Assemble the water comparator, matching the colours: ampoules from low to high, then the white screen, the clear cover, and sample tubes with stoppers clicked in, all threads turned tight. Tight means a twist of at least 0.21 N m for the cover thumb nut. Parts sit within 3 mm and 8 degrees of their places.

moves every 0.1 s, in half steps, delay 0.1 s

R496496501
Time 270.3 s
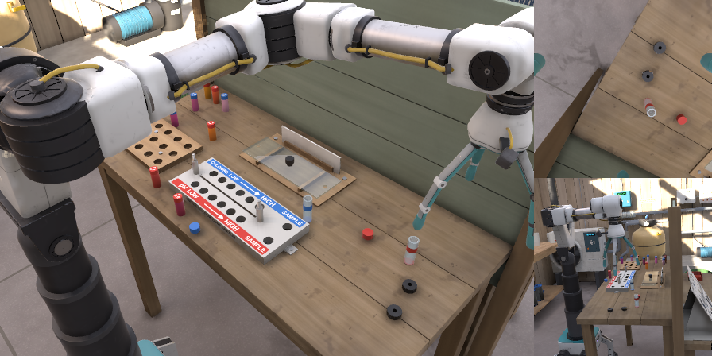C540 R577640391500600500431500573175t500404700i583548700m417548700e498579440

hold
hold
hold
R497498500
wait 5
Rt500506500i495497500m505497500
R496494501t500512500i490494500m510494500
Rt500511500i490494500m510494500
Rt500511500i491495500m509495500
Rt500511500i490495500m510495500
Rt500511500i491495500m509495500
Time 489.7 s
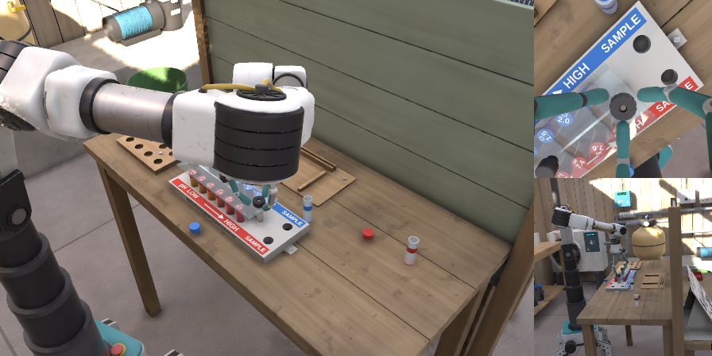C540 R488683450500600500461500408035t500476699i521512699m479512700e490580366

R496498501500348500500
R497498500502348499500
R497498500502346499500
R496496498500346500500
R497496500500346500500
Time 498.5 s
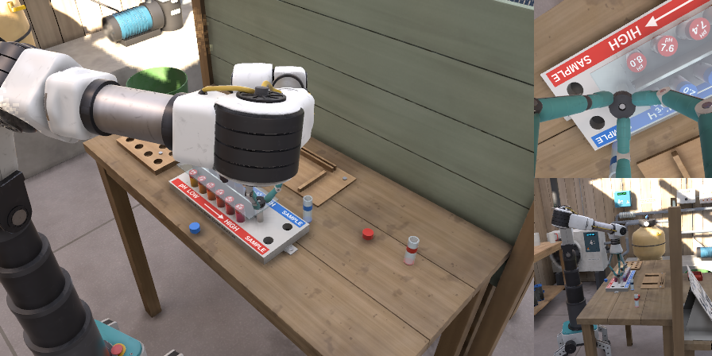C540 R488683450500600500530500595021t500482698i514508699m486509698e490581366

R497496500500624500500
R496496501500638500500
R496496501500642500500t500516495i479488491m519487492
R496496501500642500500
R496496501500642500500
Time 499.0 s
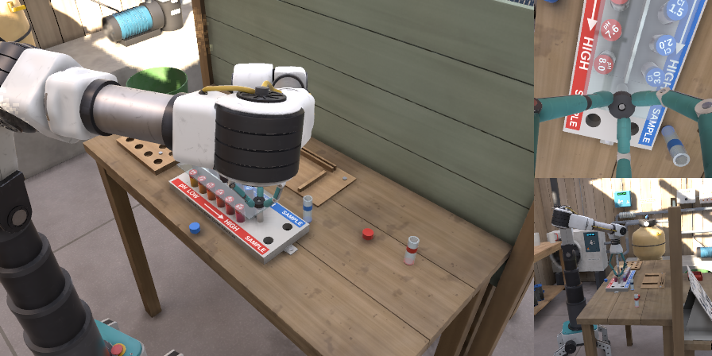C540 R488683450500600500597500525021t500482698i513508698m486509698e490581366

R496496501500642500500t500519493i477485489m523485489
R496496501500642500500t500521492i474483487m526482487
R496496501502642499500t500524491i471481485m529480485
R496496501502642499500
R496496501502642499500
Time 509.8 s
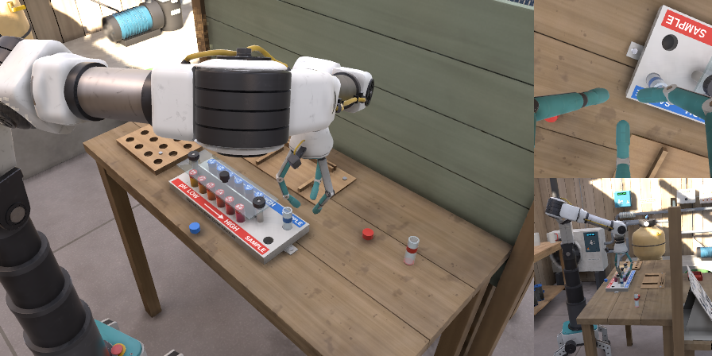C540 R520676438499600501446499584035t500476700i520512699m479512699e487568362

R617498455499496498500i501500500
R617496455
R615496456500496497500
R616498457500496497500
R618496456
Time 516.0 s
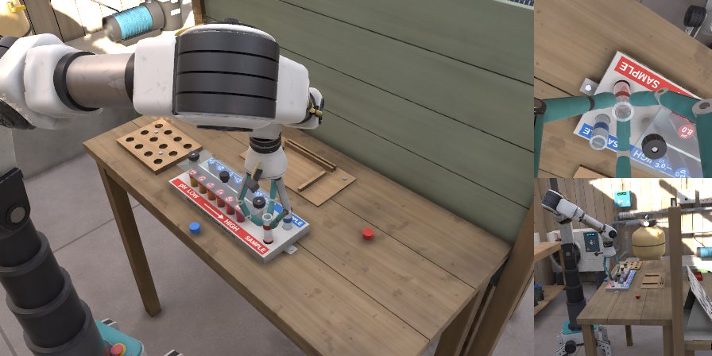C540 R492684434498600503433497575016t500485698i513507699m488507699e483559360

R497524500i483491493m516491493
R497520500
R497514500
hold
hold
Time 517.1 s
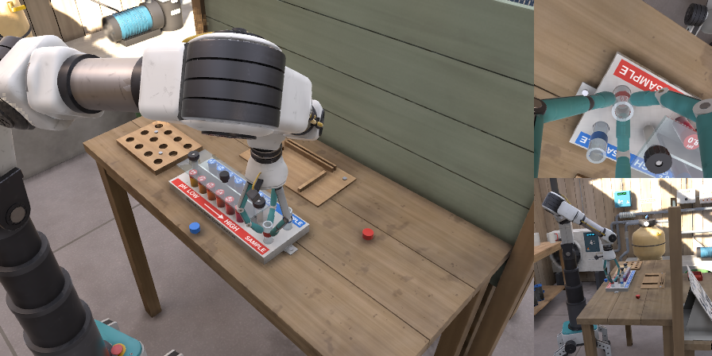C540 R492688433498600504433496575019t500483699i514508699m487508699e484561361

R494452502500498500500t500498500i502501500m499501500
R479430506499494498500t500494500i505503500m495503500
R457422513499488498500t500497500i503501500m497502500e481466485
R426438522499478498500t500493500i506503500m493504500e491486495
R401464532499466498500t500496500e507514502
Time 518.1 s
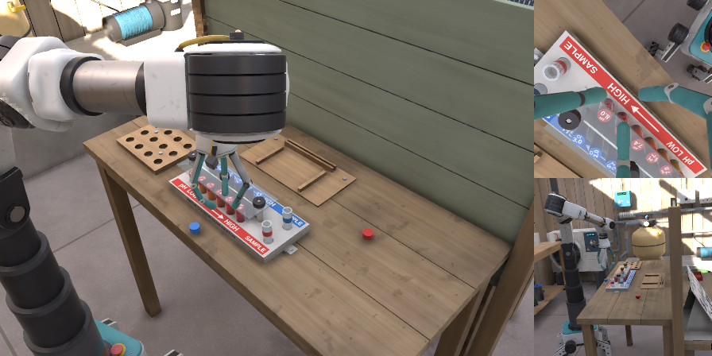C540 R467675442500600501413499550039t500474699i522513699m478513699e487565363

R415552528499470498500
R433574522499482498500
R450586517
R471578508
R484556502
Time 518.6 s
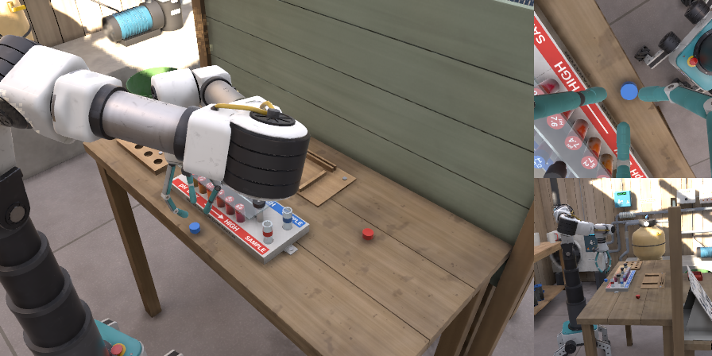C540 R450688448500600500405500531039t500473699i522513699m478513699e492598373

R493530501
hold
hold
hold
hold
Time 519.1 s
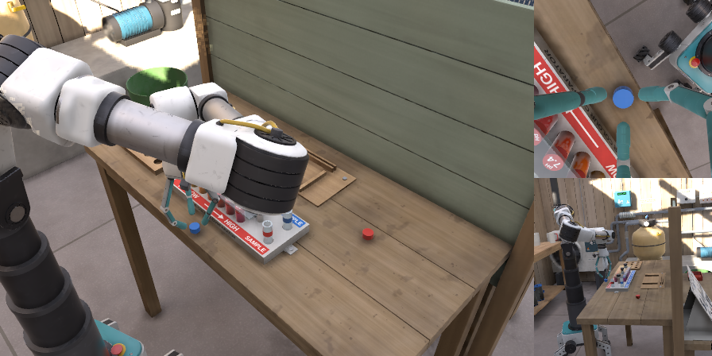C540 R449694448500600500405500531039t500473699i522513699m478513699e492600374

R496512498
R496526498501500502500
R496536498
R497532500
R497520500
hold
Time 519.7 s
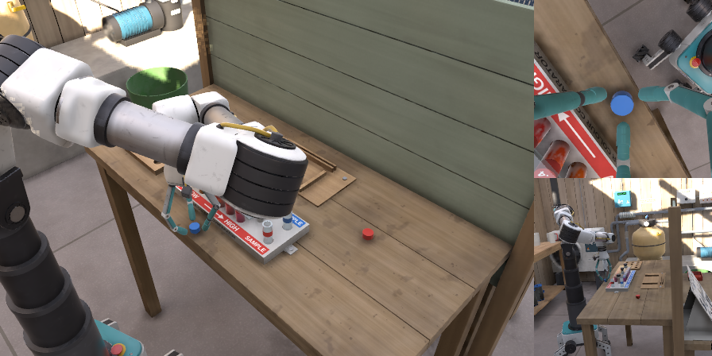C540 R449699448500600500405499531039t500473699i522513699m478513699e491602374

hold
Rt500502500i498499500m502499500
Rt500507500i493496500m506496500
R497498500t500503500i499500500m501499500
Rt500504499i493496498m506496498
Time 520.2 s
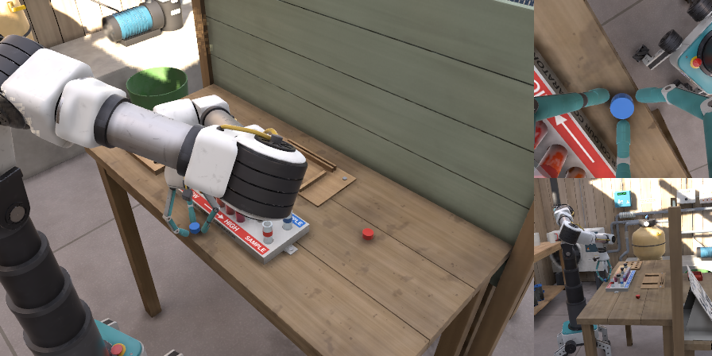C540 R449701448500600500405499531030t500478699i518510699m481511699e491603374

Rt500501500i498499500m501499500
Rt500503501i497498501m503498501
Rt500503501i498499501m502499501
Rt500504500m503498500
Rt500505498i494496498m506497498
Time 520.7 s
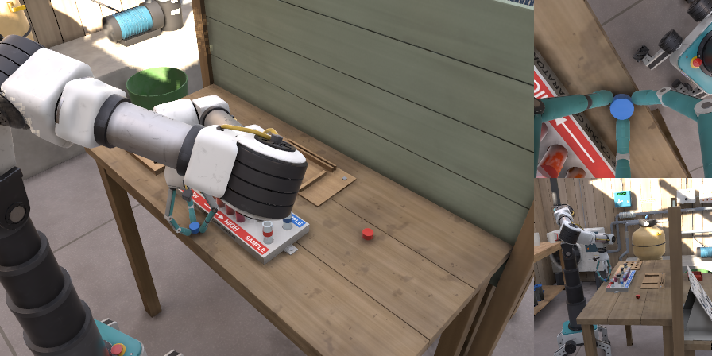C540 R449701448500600500405500531023t500482700i515509700m484509700e491603374

Rt500510496i486492494m514492495
Rt500515494i479487491m521488491
hold
R497494500i480488492
R497478500i480489492
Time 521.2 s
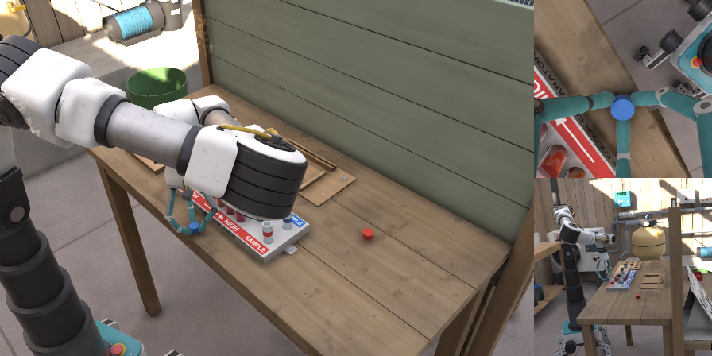C540 R449701448500600500405500531019t500484698i513507699m486509699e491603374

R500452500
R507418499
R522394498
R546388494
R573398493
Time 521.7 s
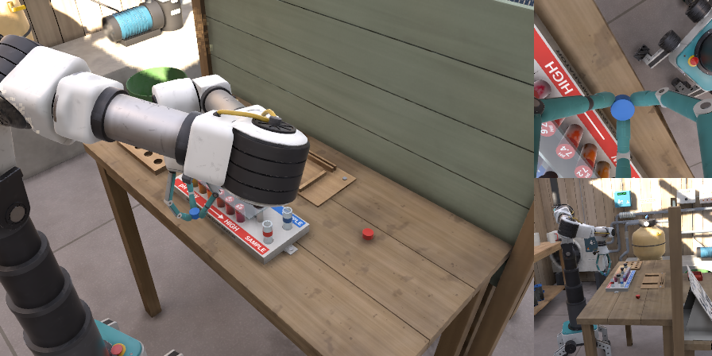C540 R453685448500600500405500531019t500484698i513508699m486509699e492590371

R598422492
R616448493
R628472492
R634486490
R634494490e485464484
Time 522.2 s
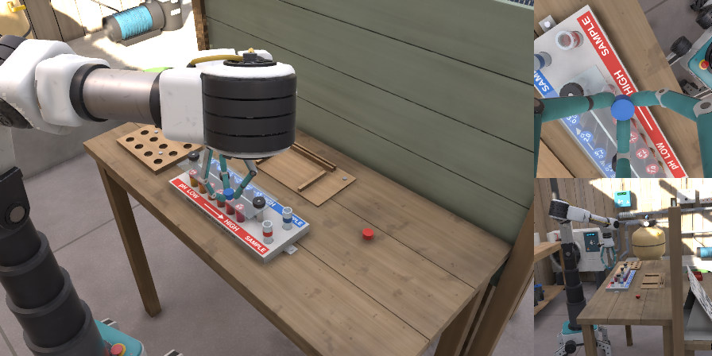C540 R474674446499600500405499531019t500484698i513508699m486509699e489570365

R631500489
R619510491500500497500
R602524491
R565532495
R530534497t500513496i479490491m520487491
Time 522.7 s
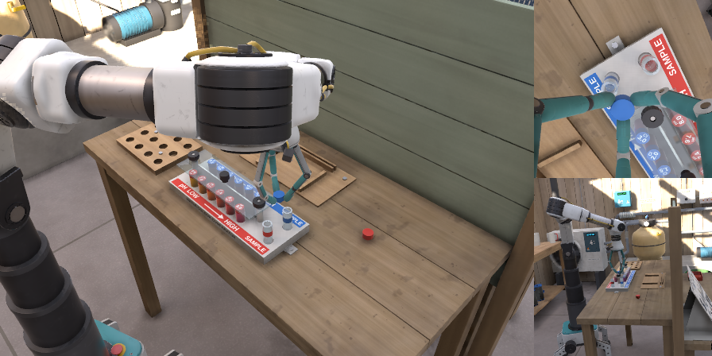C540 R501676444499600500405499531019t500484698i513508699m486509699e487567363

R507522499
hold
hold
hold
hold
R496500498i481489492m521489491
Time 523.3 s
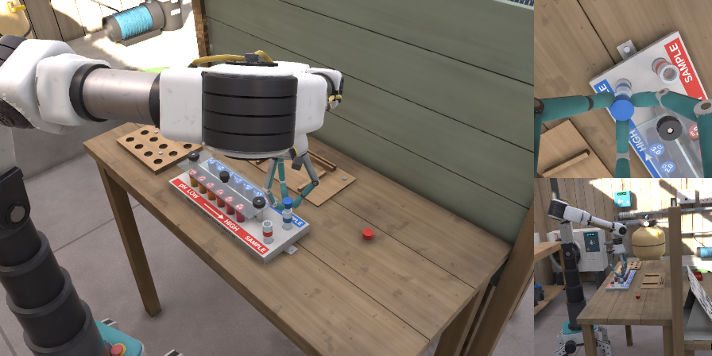C540 R503680444500600500405500531019t500484698i512508699m485508699e488570364

R495502496
R496504495
R495506496
R496508498
R496508498
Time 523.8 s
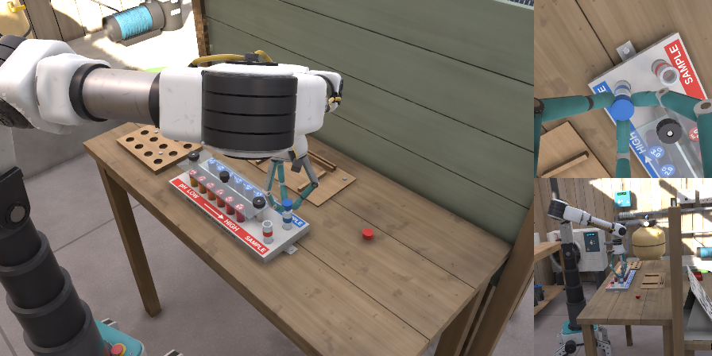C540 R503682443500600500405500531019t500484698i513508699m486508699e488570364

R497506500
R497504500
hold
hold
hold
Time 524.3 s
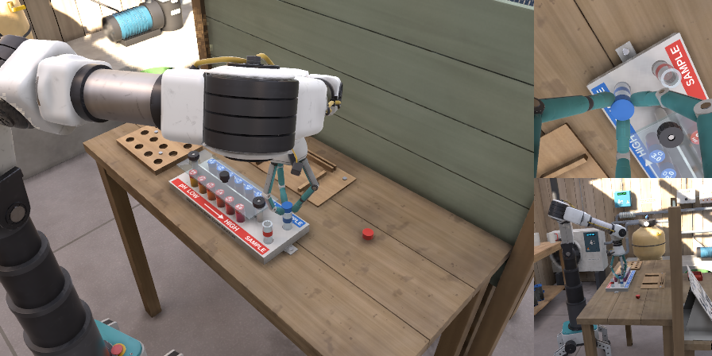C540 R503683443500600500405500531019t500484698i513508699m486508699e488571364

R497498500t500517495i475486489m526485488
R497502500t500529488i461478478m540477477
R497506500t500536484i454474472m547473471
R497510500i453474471m547473471
R497512500m547473470
R496514498
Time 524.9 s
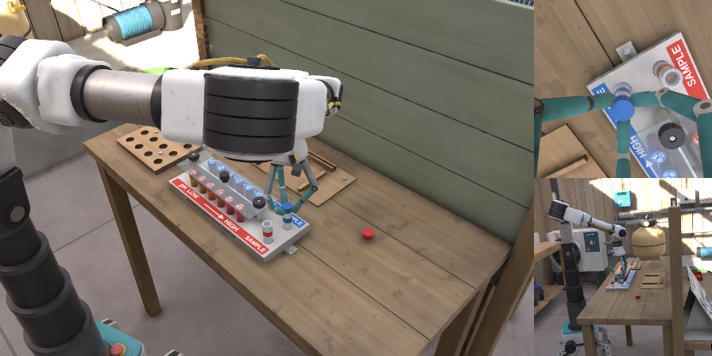C540 R503684443500600500405500531017t500485697i512508698m486509698e489571365

R496518498
R496520498
R496524498
R496528498t500536483i454473472m546473473
R496532498
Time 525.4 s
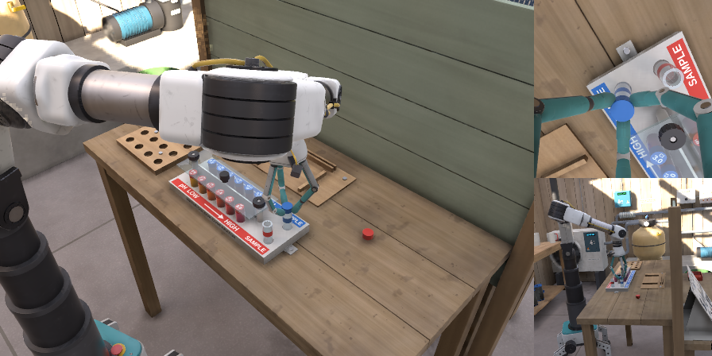C540 R503684444501600501405501531017t500485697i512507698m487508697e489572365

R496536498
R501500502500500500500
hold
hold
R500502500
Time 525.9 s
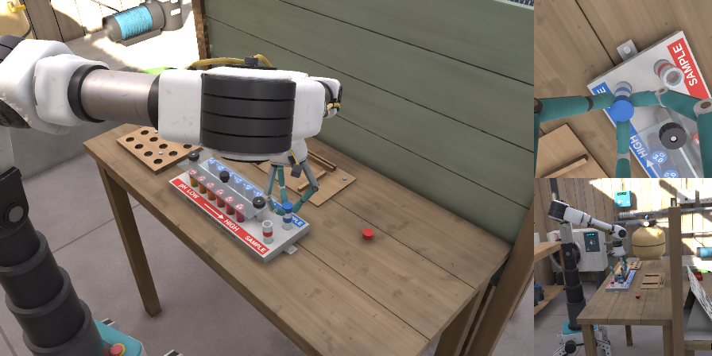C540 R503684444501600501405500531017t500485697i512507697m486508698e489572365

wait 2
Rt500524491i469482485m532481485
R500500500t500506499i492495498m508495498
Rt500499500i501500500m499500500
R499496498t500499500i501500500m499501500
R497480500t500499500i501500500m499501500
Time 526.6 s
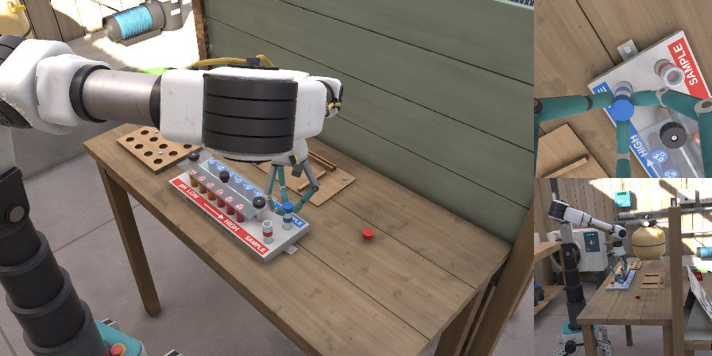C540 R504684444501600501405500531020t500483698i514508698m485509699e489571365

R504462499t500498500i501501500m499501500
R538454496t500494500i506504500m495503500
R575462489t500492501i507504501m494503501
R609476486t500495502i505503501
R625490484
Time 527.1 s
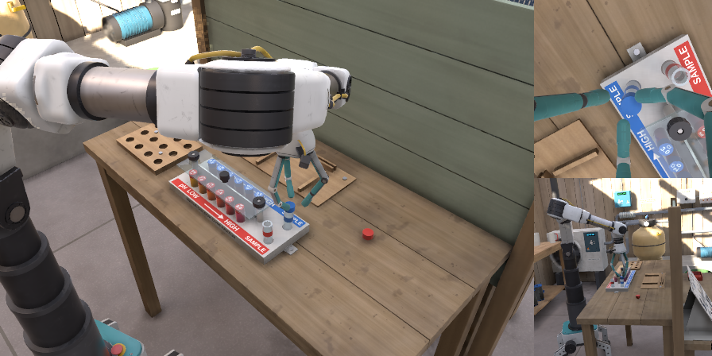C540 R509678443501600501405501531034t500476698i520511699m480512699e488569364

R629496483i501501500m499500500
R628504482
R620522485
R609544486
R584568490
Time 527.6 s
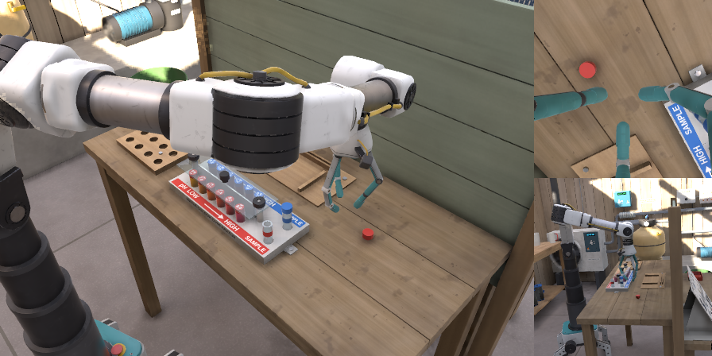C540 R537678440500600501405500531039t500474699i523513699m478513699e490578367

R555580493t500499500
R528570496
R509552498
R500526500
hold
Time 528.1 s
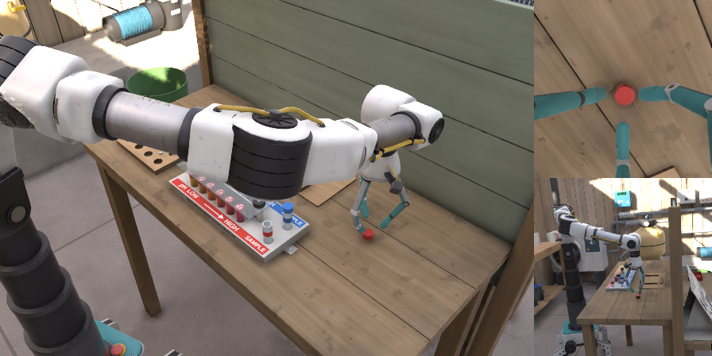C540 R549694438500600501405500531039t500473699i523513699m478513699e492593373

hold
hold
hold
R493510498498500501500
R490524497
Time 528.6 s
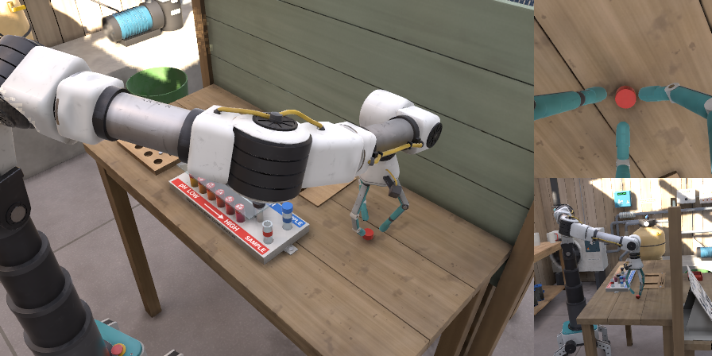C540 R549694438501600501405500531039t500473699i523513699m478513699e492594373

R492534499
R496530498
R496518498
hold
hold
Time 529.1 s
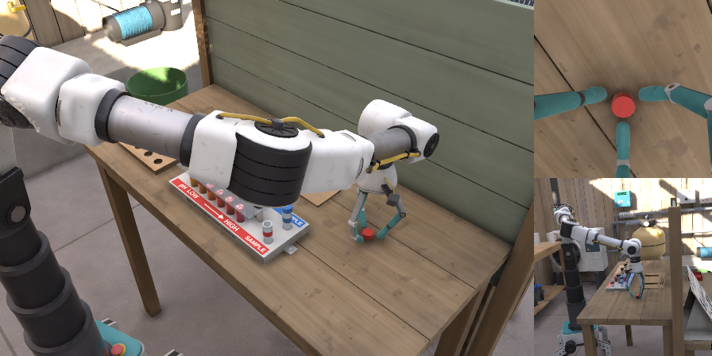C540 R549700438500600500405500531039t500473699i523513699m478513699e492597374

Rt500503500i498499500m502499500
Rt500508500i493496500m507496500
Rt500502500i498499500m502499500
Rt500507498i491495498m509495497
Rt500504500i497499500m503498500
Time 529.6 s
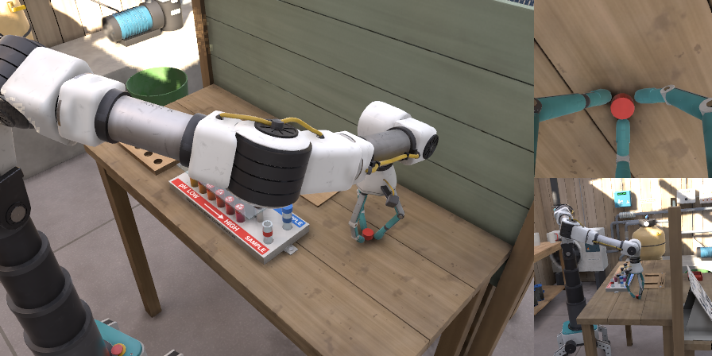C540 R548701438500600500405500531029t500478699i518510699m482510699e492597374

Ri497499501
Rt500501500i498498500m502499500
R497498500t500507497i489493496m511494496
Rt500513495i482489492m518490492
Rt500514495i482489492m518490492
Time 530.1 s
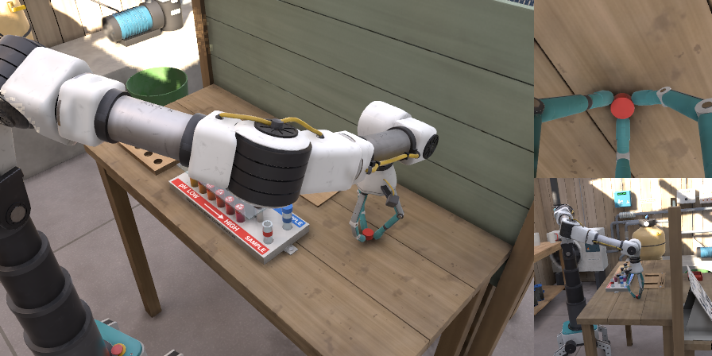C540 R548701438500600500405500531021t500482699i514508699m486508699e492597374

R497494500
R497476500m517490493
R494452499
R483418498
R468394497
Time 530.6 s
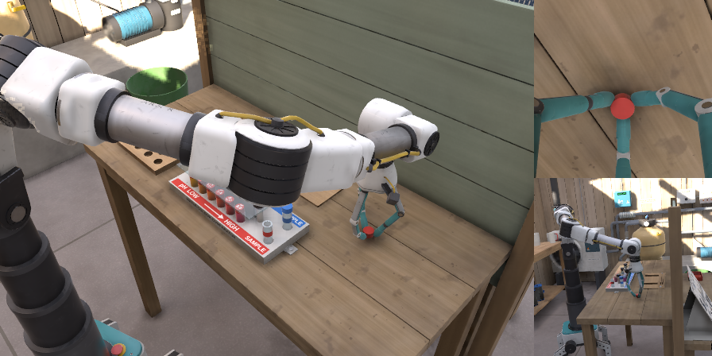C540 R548698438500600500405500531019t500483698i514508698m487508698e492595374

R442388494
R413402492
R387434489
R372460488e474406467
R365482489
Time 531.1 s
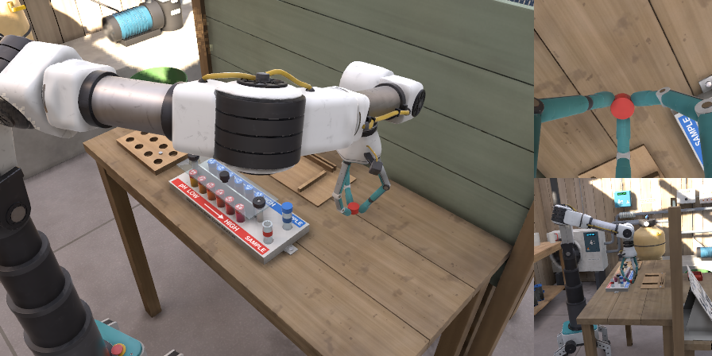C540 R536678437501600500405501531019t500483698i514508698m487508698e490574366

R363492490
R362496489
R362500489
R370502490
R386508490
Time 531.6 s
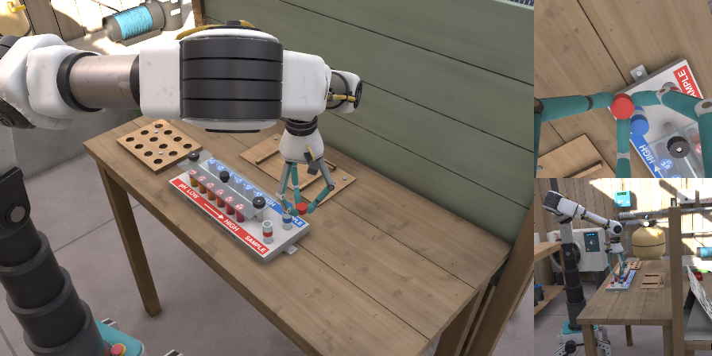C540 R505676435501600500405501531019t500483698i514508698m487508698e483557361

R421516493
R455522497
R482520499
hold
hold
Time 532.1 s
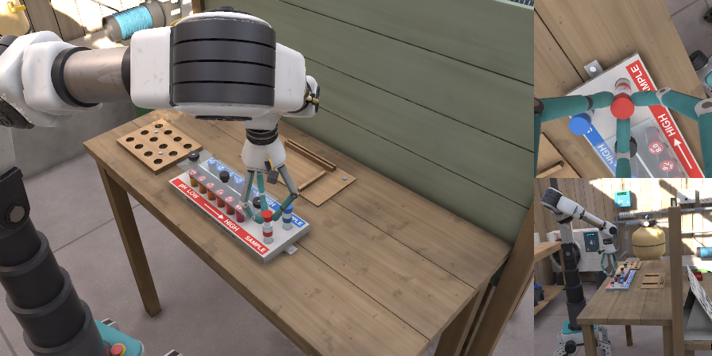C540 R492680434500600500405500531019t500483698i514508698m487508698e483557361

hold
hold
R499498498
R499502498
R499504498
R497508500
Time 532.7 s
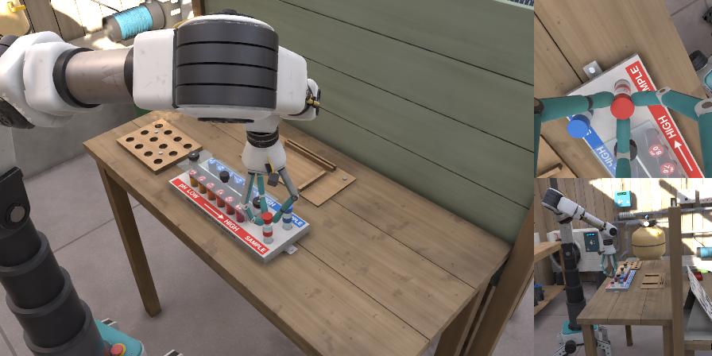C540 R492681433500600500405500531019t500483698i514508698m487508698e483557361

R497508500
R497508500
hold
hold
hold
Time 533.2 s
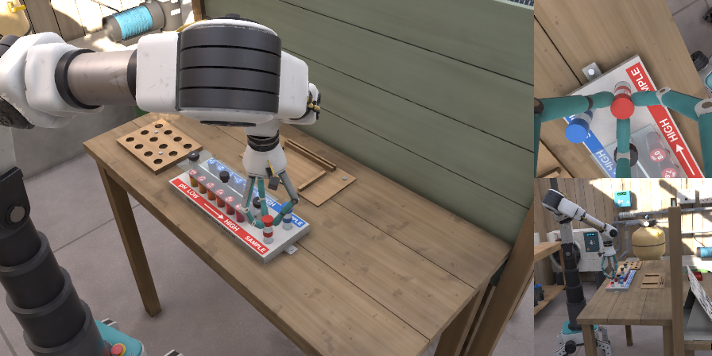C540 R492683433500600500405500531019t500483698i514508698m487508698e484558361

Rt500516494i477487489m522486490
R497502500t500528488i462479479m536478480
R497506500t500535484i456474473m543474473
R497510500m544474473
R496510501
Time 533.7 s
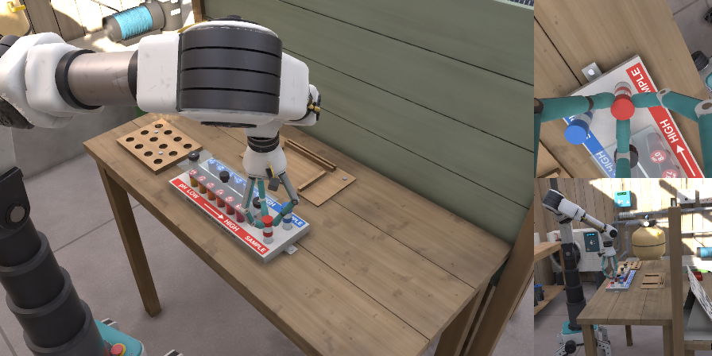C540 R492683433500600500405500531017t500485697i512509698m487508698e484558361

R497514500t500533485i457472473m544473473
R497518500
R497520500
R499524498t500535484i457474474m543475474
R499528498
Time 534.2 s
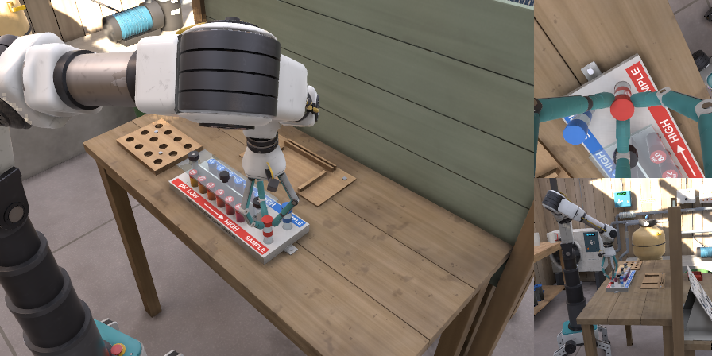C540 R492684434500600501405500531017t500484697i512508697m487507697e484559362

R499532498500500500500
R501500502
R500498497
hold
hold
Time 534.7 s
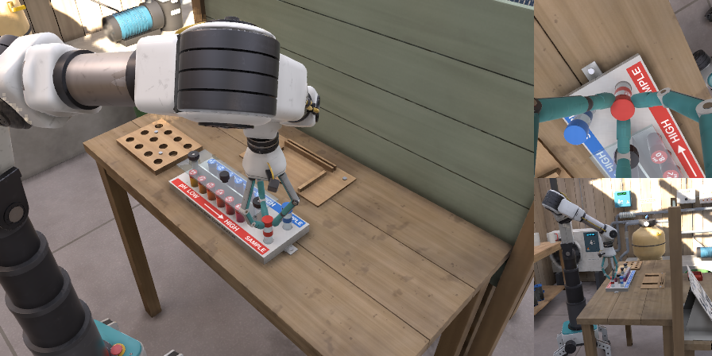C540 R492684434500600501405500531017t500485696i512509697m487508697e484559361

R497502500
hold
R497502500t500528489i464478481m536479481
R496502498t500511497i486491495m514491495
R496500498t500499500i500500501m500500501
Ri501501500m499501500
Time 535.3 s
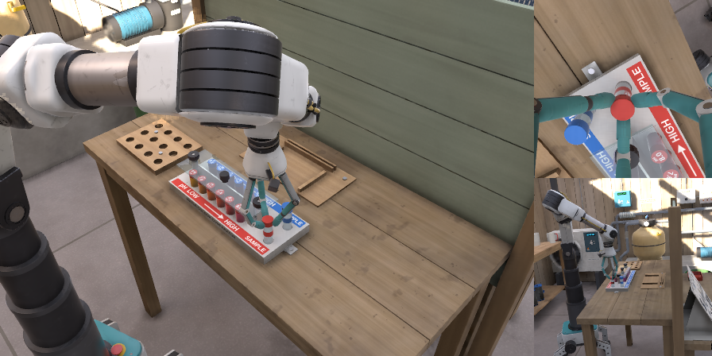C540 R492684434500600501405500531019t500484697i513509697m486508697e484559362

R497498500t500499500i501501500
R497484500t500499499i501501499m499501499
R496464498t500497500i502501500m498501500
R496432498
R492404496t500498501i504501501m497502501
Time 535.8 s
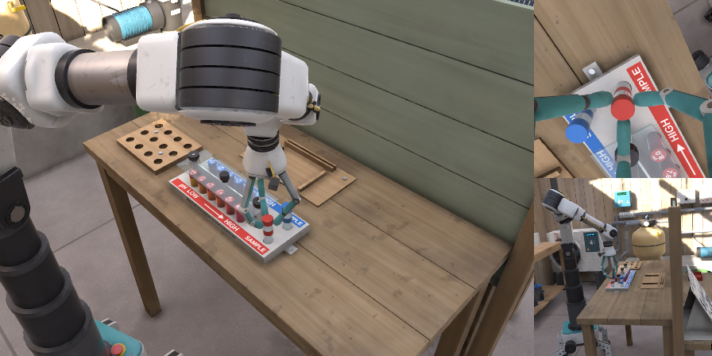C540 R492681433500600501405500531026t500480696i516511698m484510697e483555361

R483388488t500497502i505502501m496502501
R470388478t500495502i506502501m494502501
R459404466t500490502i509505501m491505501
R452424461t500488501i510505501m489506501
R457448465i508504501
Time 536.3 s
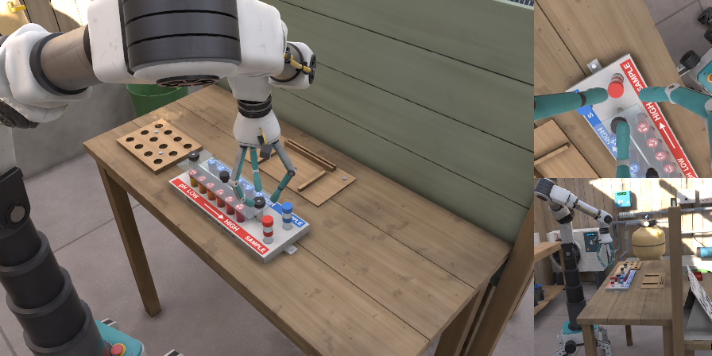C540 R488660429501600501405501531046t500470699i525515699m475515699e470538354

R466466473t500496500i504502500
hold
Rt500499500
hold
R497498500
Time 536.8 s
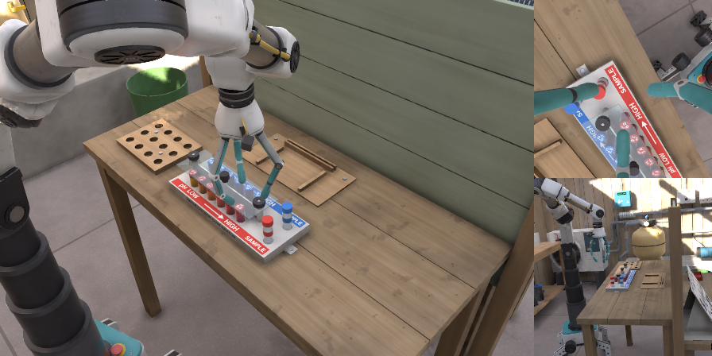C540 R483654425501600501405500531059t500464699i531518699m469518699e464534351

R497498500
hold
hold
hold
hold
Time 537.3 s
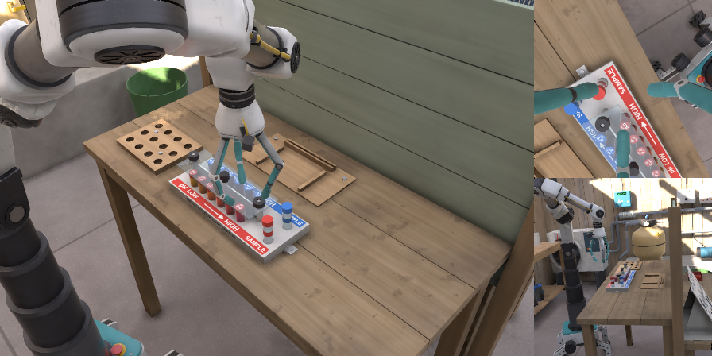C540 R483654425500600501405500531059t500464699i531518699m469518699e464534351

hold
hold
hold
hold
hold
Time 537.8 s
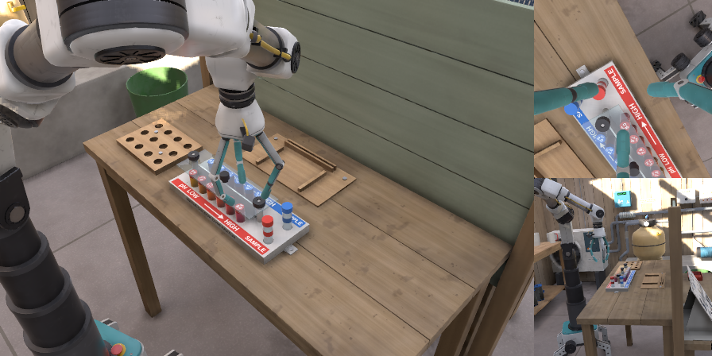C540 R483654425500600501405500531059t500464699i531518699m469518699e464534351

done
